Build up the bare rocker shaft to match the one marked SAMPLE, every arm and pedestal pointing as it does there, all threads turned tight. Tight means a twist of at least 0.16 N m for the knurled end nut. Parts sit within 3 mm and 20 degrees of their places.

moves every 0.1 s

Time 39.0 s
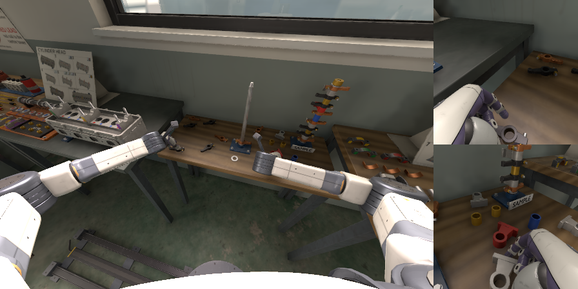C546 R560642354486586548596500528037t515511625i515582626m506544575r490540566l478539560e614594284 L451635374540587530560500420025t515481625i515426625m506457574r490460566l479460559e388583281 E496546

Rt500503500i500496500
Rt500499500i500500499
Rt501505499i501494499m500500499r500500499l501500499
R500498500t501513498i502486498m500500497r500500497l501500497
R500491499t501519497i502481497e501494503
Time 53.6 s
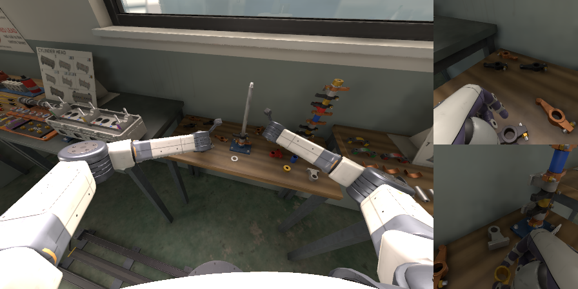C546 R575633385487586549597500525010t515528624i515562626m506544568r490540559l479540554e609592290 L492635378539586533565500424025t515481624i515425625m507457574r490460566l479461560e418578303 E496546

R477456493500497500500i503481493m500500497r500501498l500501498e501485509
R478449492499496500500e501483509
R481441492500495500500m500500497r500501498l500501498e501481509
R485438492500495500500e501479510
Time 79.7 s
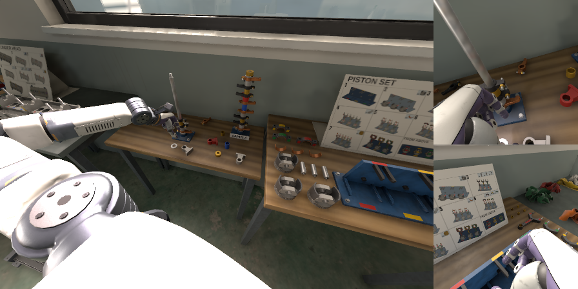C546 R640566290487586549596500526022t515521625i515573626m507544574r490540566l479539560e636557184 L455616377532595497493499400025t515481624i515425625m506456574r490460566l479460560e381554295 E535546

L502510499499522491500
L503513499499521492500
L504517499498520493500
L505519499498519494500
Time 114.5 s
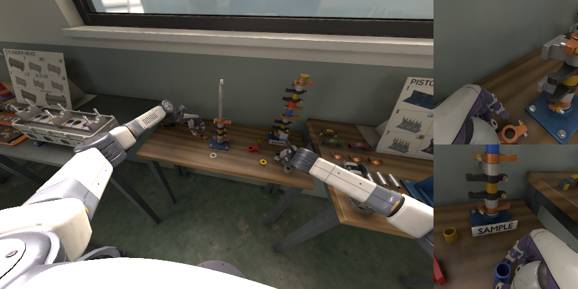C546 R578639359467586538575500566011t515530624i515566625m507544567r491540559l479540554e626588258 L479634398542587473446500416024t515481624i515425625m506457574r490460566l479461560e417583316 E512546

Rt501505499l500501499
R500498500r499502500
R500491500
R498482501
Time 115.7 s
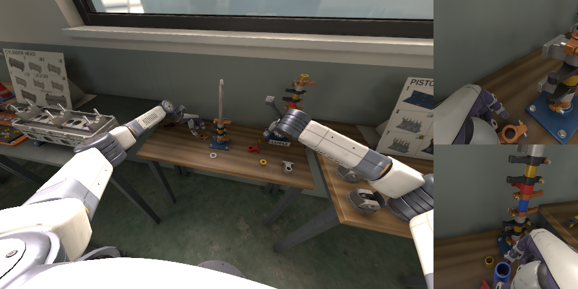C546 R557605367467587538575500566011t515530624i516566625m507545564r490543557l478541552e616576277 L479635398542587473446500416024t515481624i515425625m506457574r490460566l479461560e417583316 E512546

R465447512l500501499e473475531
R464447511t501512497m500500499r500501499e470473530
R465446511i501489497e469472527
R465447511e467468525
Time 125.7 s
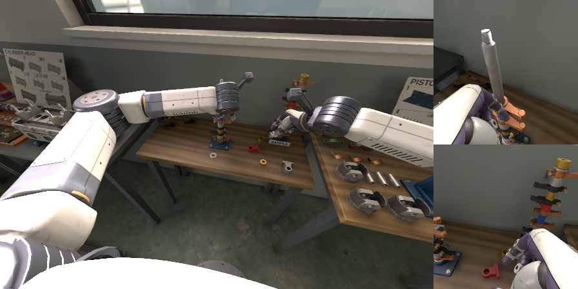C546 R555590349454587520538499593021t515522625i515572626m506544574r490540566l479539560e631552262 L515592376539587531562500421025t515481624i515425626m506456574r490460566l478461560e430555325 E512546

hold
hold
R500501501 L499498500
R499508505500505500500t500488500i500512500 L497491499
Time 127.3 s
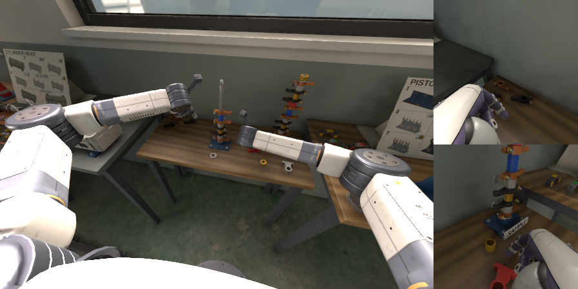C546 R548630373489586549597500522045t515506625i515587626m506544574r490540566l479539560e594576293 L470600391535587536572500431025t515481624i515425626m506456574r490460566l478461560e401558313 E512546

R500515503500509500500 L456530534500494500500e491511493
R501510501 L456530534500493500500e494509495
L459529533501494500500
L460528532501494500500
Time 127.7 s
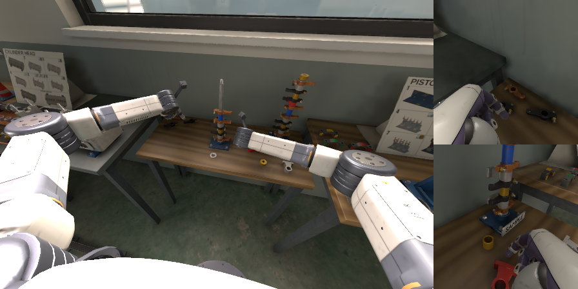C546 R548633374492586550599500517045t515506625i515587626m506544574r490540566l479539560e590578294 L452612405532587538578500437025t515481624i515425626m506456574r490460566l478461560e399562310 E512546

L461528531500494500500
L464527530500494500500
L468526530501495500500
L473526529501495500500e517509509
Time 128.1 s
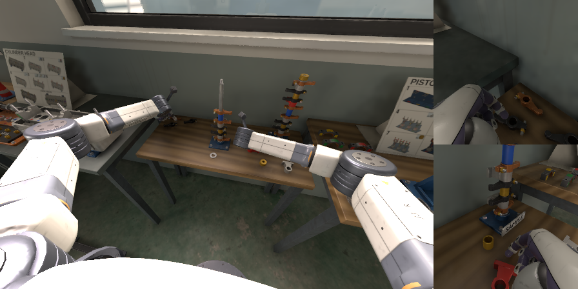C546 R548633374492586550599500517045t515506625i515587626m506544574r490540566l479539560e590578294 L438622416529587540582499443025t515481624i515425626m506456574r490460566l478461560e402567312 E512546

L481525527501495501500
L490524522501496501500
L497523514500497500500
L501514507
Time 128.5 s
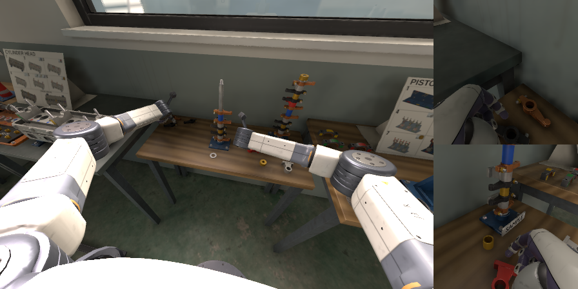C546 R548634373491586550599500517045t515506625i515587626m506544574r490540566l479539560e590578294 L432634425526587542585500447025t515481624i515425626m506456574r490460566l478461560e411572316 E512546

hold
L501500500
hold
R500501500
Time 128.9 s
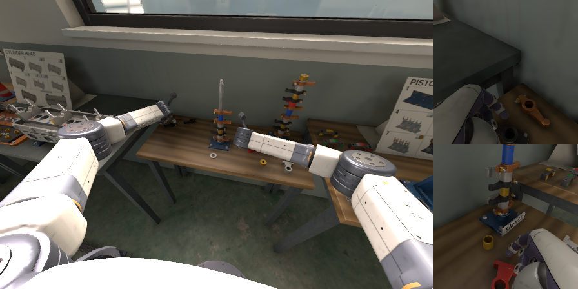C546 R548634374491586550599500517045t515506625i515587626m506544574r490540566l479539560e590578294 L432634426526587542585500448025t515481624i515425626m506456574r490460566l478461560e412573317 E512546

R502507501
R504514500 L500500500
R504518500
R502517500t500503500i500496500
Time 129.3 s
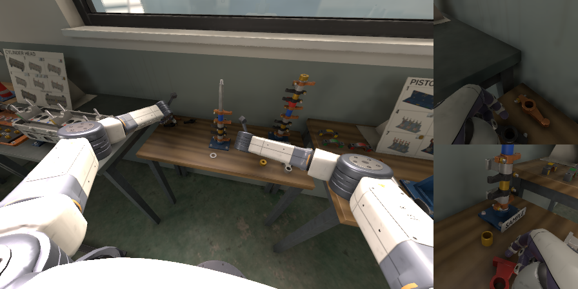C546 R550639374491586550599500517045t515506625i515587626m506544574r490540566l479539560e590580293 L432634426526587542585500448025t515481624i515425626m506456574r490460566l478461560e412573317 E512546

R500512500
Ri500496500
R500501500t500502500i500495500
Rt500502500
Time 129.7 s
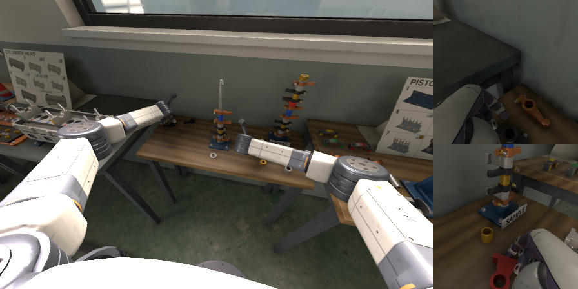C546 R550642374491586550599500517040t515508625i515582626m506544574r490540566l479539560e589582293 L432634426526587542585500448025t515481624i515425626m506456574r490460566l478461560e412573317 E512546

Rt500503500i500495500
Ri500495500
Rt500503500i499495500
Rt500502500i500497500
Rt501509499i501491499m500500498r500500498l500501498
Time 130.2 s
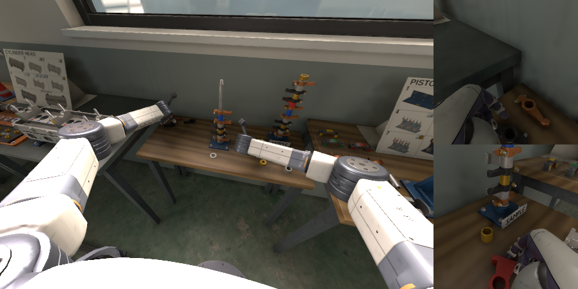C546 R550642374491586550599500517036t515511625i515578626m506544574r490540566l479539559e589582293 L432634426526587542585500448025t515481624i515425626m506456574r490460566l478461560e412573317 E512546

R500498500t501517498i502484497m500500497r500500497l501500497
R500491500t501518497i502482496m500500497r500500497l501500497
R500481500500499500500t501520497i502479496m500500497r500500497l501500497
R496471498500492500500i502480496m500500497r500500497e514481500
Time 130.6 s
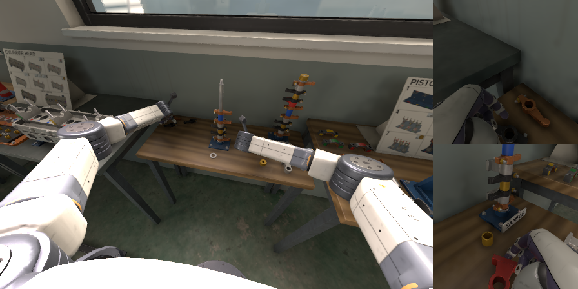C546 R549636373490586549598500519034t515512624i515576625m506544570r490540562l479539555e590581293 L432634426526587542585500448025t515481624i515425626m506456574r490460566l478461560e412573316 E512546

R492463496500484500500m500500497r500500497l500500498e521475498
R489455496500479500500m500500497r500500497l500500498e525472495
R487448500499476500500e523470495
R485443506500476500500m500500497r500501498l500501498e517469497
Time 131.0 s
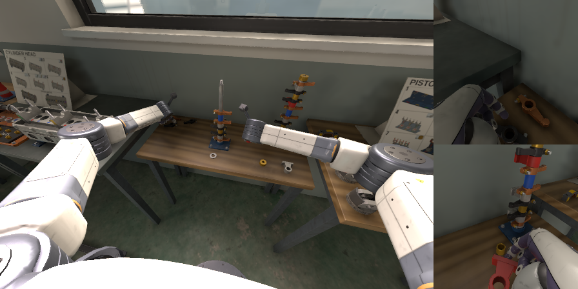C546 R544617373476587544588500548034t515512624i515576625m506544567r490540559l479539553e599570291 L432634426526587542585500448025t515481624i515425626m506456574r490460566l478461560e412573317 E512546

R483439512500477500500e509468500
R483438515500480500500m500500497r500501498e504468501
R483438517500481500500e499469503
R483438519500482500500m500501498r499501499l500501499e495470503
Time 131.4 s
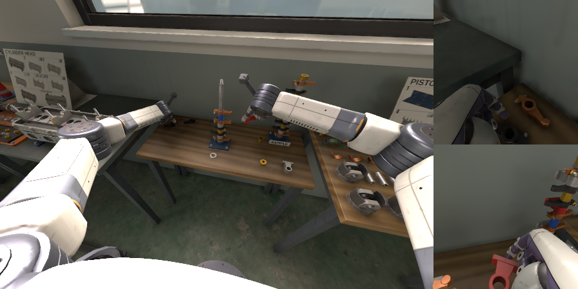C546 R536591379465587535570500571034t515512624i515576625m507544563r490541557l479540552e601556292 L432634426526587542585500448025t515481624i515425626m506456574r490460566l478461560e412573317 E512546

R483439520500483500500e491472504
R482441519500483500500e486474506
R480443518500483500500r500502499l500501500e481475507
R477445518500483501500e476476508
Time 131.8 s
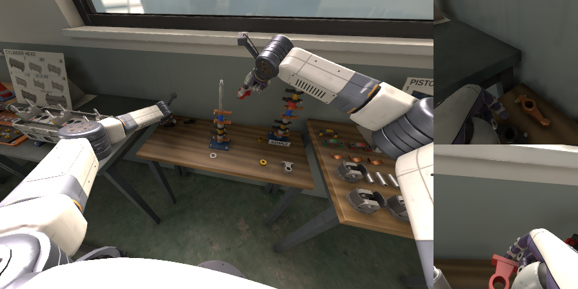C546 R528567386457587525550500586034t515512624i515576625m506545562r490543556l478542551e595545294 L432634426526587542585500448025t515481624i515425626m506456574r490460566l478461560e412573317 E512546

R473449516501483501500
R468457512501482500500
R465467508501483500500
R466482503500487500500
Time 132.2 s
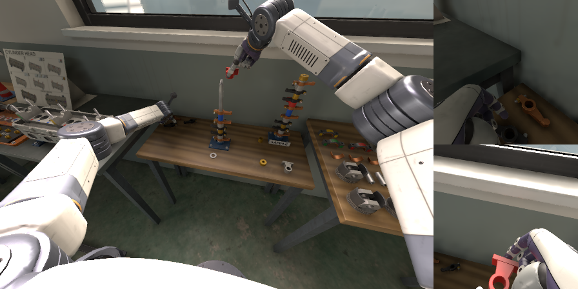C546 R514550390452587514528500596034t515512624i515576625m506545562r490543556l478542551e582537298 L432634426526587542585500448025t515481624i515425626m506456574r490460566l478461560e412573317 E512546

R471495499500491500500
R483501498501495500500
R495501499501498500500
hold
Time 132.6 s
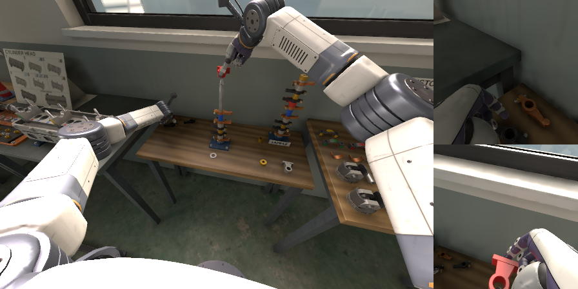C546 R508550390451587511521500598034t515512624i515576625m506545562r490543556l478542551e577537300 L432634426526587542585500448025t515481624i515425626m506456574r490460566l478461560e412573317 E512546

hold
R500506500 L497507502500501500500
R500513501 L496515503500502500500
R501519501500499500500 L497519503500502500500
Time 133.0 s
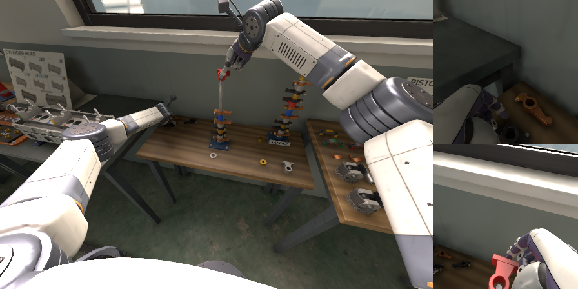C546 R508553390451587511521500598034t515512624i515576625m506545562r490543556l478542551e577539300 L431638426527587542584500446025t515481624i515425626m506456574r490460566l478461560e413574317 E512546

R501521501e507509500 L499517502t500495500i500506500
R501523500 L499512500
R500525499 L500505500t500495500i500507500
R500537499 L500502500t500496500i500507500
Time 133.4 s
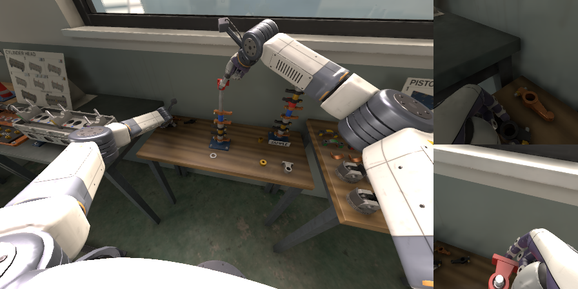C546 R508564390451587511520500598034t515512624i515577625m506545562r490543556l478542551e580544300 L431643427527587542584500446016t515476624i515432626m506456574r490460566l478461560e415577317 E512546

R500547500 L500500500t500496500i501507500
R501549500e508523499 Lt500499500i500503499
R501543499 Lt500492498i501509497m500500499r500500499l501500499
R500533499 Lt501486496i502514495m500500497r500500497l501500497
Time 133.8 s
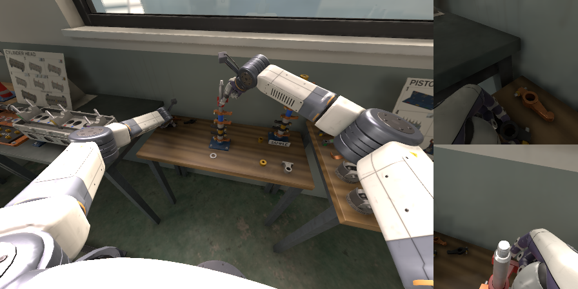C546 R508583390451587510520500598034t516512624i515577625m506545562r490543556l478542551e583553300 L431643427527587542584500446014t515475624i515435625m506456574r490460565l479461559e415577317 E512546

R500523499t499515498i501485497 Lt500491498i501508498
R500512499t500505500i500495500 Lm500500497r500500497l501500497
R501505499t500499500i500501500 Lm500500497r500500497
R501501500t501496500i501502500 L500496500m500500497l500500498
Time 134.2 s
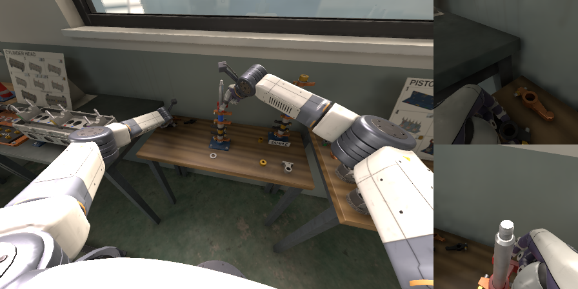C546 R508588390451587510520500598036t516511624i515579626m506545562r490543556l478542551e583557300 L431643427527587542584500446014t515475624i515435625m507456569r490460561l479460555e415577317 E512546

Rt500495500i500504500 L500492500t501492498m500500497r500500497l500500498
Rt500493500i500509500m500499505r500498504l501498503 L500487500
Rt500497500m500499506r500499503l500499503 L500484500m500500497r500499497l500499498
Rt500499500i500504500m500500506r500498506l500499504 L500484500i501509497m500500497l500499498
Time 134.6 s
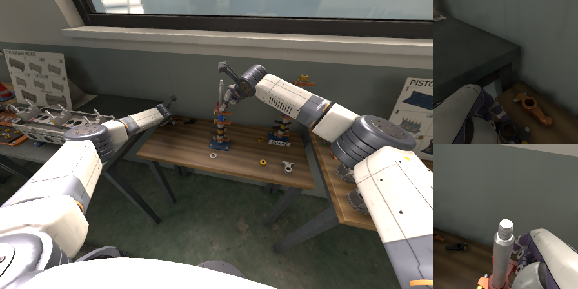C546 R508588390451587510520500598046t516505624i515587626m506544567r490542559l478541553e583557300 L431638427527587542584500446014t515474624i515435625m507456567r490460559l479460553e414575317 E512546

Rm500500506r500499504 L500488500t501489498i502511497m500500497
Rm500500505r500500504 L500494500t501487497i502513496m500499498r500499499l500499499
Rm500500504r500500502l500500502 Lt501485496i502514496m500499498l500499499
Rr500500502 Lt502484495i503516495r500499499
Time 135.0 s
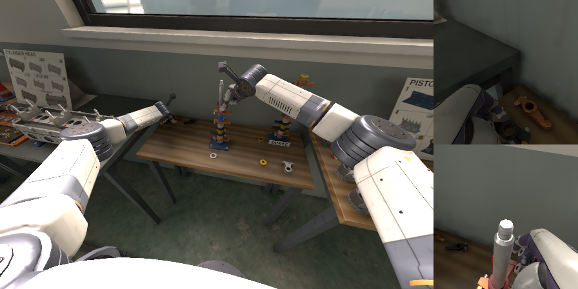C546 R508588390451587510520500598046t516505624i515588626m506544574r490541564l478540557e583557300 L431635427527587542584500446014t515474624i515435625m507455563r490459557l478459551e413574316 E512546

Rr500500502 Lt502482495i503518494r500499499
R500498499r500500502l501500501 L501497499r500499499
R503491499 L504488498500502500500r500499499
R508484498r500499501 L509475496500503500500e490486499
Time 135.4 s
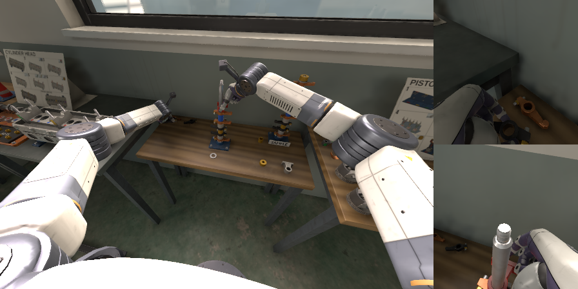C546 R509586390451587510520500598046t516505624i515588626m506544574r490541566l479540558e584557299 L432632426528587541583500444013t515474624i515435625m507455563r490458556l478458551e412573316 E512546

R519480495l500499501 L515461493500504500500e486480497
R528482491500501500500 L521451489500505500500e485478496
R533489485500503500500 L526446486500505500500e486476495
R530497476500504500500l501500501 L529446484500506500500
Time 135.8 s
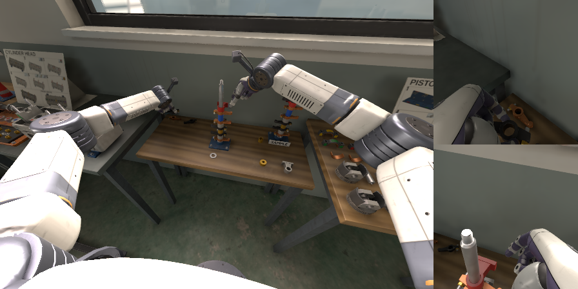C546 R519580386451587512522499597046t516505624i515588626m506544574r490540566l478539559e593554296 L440615422530587540580500440013t515474624i515435625m507455563r490457556l478458551e406564315 E512546

R524507463499506500500e539503480 L531448482500506500500
R518513452499508500500e539503477 L531449481499505500500
R514519446499508500500e536506476 L533451479499505500500
R512522447500507500500 L535451478500505500500
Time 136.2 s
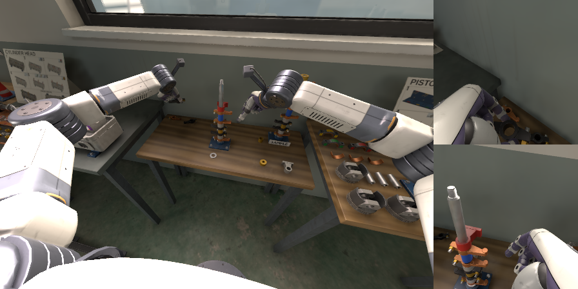C546 R528585365453587517534500594046t516505624i515588626m506544574r490540566l479539560e609555287 L455591413533587537574500433013t515474624i515435625m507455563r490457556l478458551e404555314 E512546

R510521456499505500500 L536452478500505500500
R507516469499503500500 L537454478499504500500e510479505
R503509484 L537455478499505499500e511478505
L537456477500505500500e514479506
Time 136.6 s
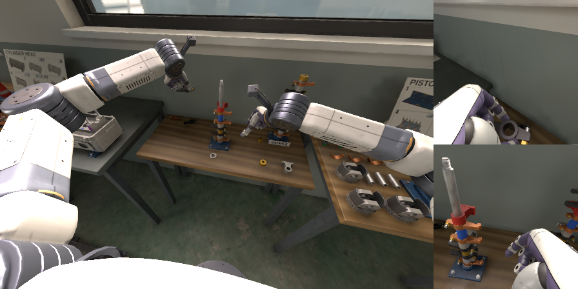C546 R531591354454587519538500593046t516505624i515588626m506544574r490540566l479539560e616559281 L470572403536587535570500428013t515474624i515435625m507455563r490457556l478458551e407548316 E512546

L537459477500506500500e514481505
L539460478500507500500e518479506
L540464478500508500500
L541468479500509500500
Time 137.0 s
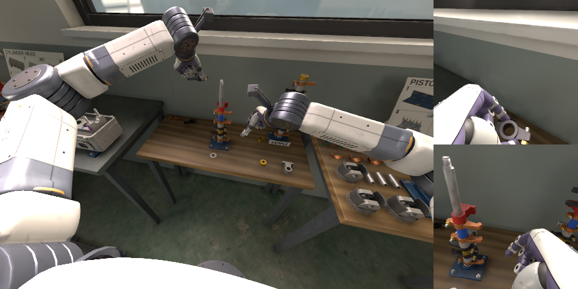C546 R531591354454587519537500593046t516505624i515588626m506544574r490540566l479539560e616559281 L487556394539587531562500422013t515474624i515435625m507455563r490457556l478458551e414539318 E512546

R500500500 L543474480499511500500
L543481483500513500500
L537493487500514500500e514495504
L529501492500513499500
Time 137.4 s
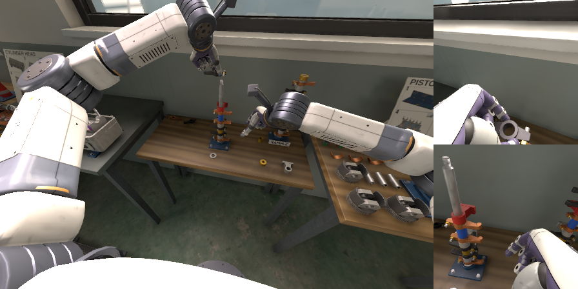C546 R531591355454587519537500593046t516505624i515588626m506544574r490540566l479539560e616559281 L503550387544587523547500412013t515474624i515435625m507455563r490457556l478458551e422536320 E512546

L515503497500508499500
L505502499
hold
hold
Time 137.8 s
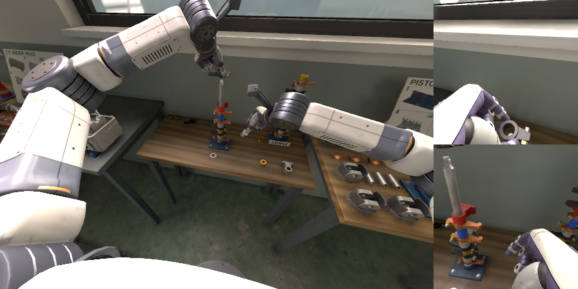C546 R531591354454587518537500593046t516505624i515588626m506544574r490540566l479539560e616559281 L506551386545587521542500409013t515474624i515435625m507455563r490457556l478458551e423536321 E512546

L499507500500499500500
R500500500500501500500 L499515500500498500500
L499521500500498500500
L500523500
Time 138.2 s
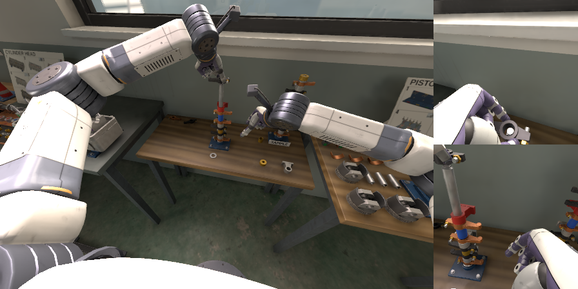C546 R531591355454587519538500592046t516505624i515588626m506544574r490540566l479539560e616559281 L506557386545587522544500410013t515474624i515435625m507455563r490457556l478458551e422539321 E512546

L500528500
L500533500e494514500
L499542500e494516500
L499545499e494520500
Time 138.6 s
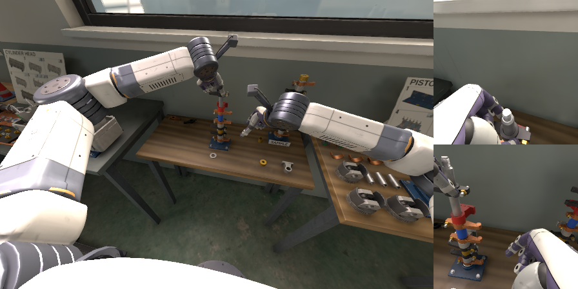C546 R531591355454587519538500592046t516505624i515588626m506544574r490540566l479539560e616559281 L506573387545587522544500410013t516474624i515435625m507455563r490457556l478458551e420545321 E512546

L499538499e496517500
L499526499t501487497i502513497
L499514499t500496499i500505499
Lt500501500i500499500
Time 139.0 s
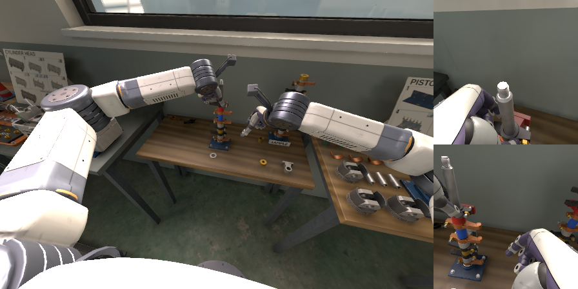C546 R531591355454587519538500592046t516505624i515588626m506544574r490540566l479539560e616559281 L506582387545586522544500410015t516474624i515434626m507455563r490457556l478458551e419551321 E512546

L500501500t499503500i500497500
Lt499505500i500496500
L500500500t499507500i500493500m500501505r500500503l501502502
Lt499504500m500501506r500501503l501503503
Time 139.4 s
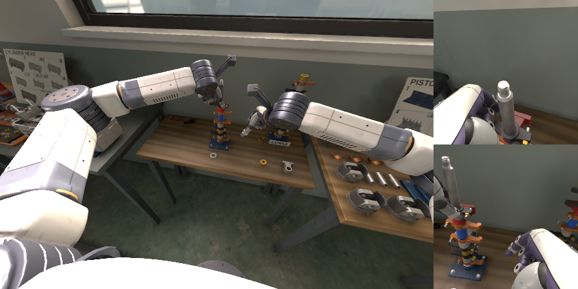C546 R531591355454587519538500592046t516505624i515588626m506544574r490540566l479539560e616559281 L506583387545587522544500410023t515480624i515428626m507456565r490458557l478460552e419551322 E512546

Lm500500506r500502507l500501505
Lm500500506r500501504l500500503
Lm499500505l500500502
Lr500500502l500500502
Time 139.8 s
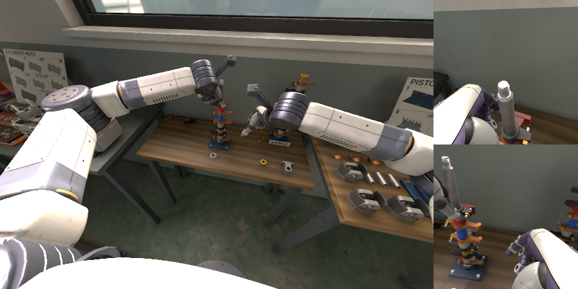C546 R531591355454587519538500592046t516505624i515588626m506544574r490540566l479539560e616559281 L506583387545587522544500410025t515481624i515426626m506456573r490459562l478461556e419551322 E512546

R502501499 L500499500m500500502
R512504498500504500500 L498492499r500500502l501500502
R526509495500509500500 L494484496r500500502
R541516491500513500500 L486481492l500500501
